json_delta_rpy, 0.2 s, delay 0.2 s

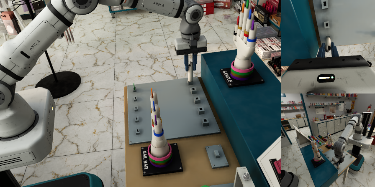R 736 70 78, 0 0 -100, -99 15 0, 18. Camera 430 -781 649, 9 79 -60, 97 -20 -12

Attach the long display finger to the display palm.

{"arm": {"position": {"x": -8.6, "y": -13.8, "z": 27.6}, "grip": 0.11}}
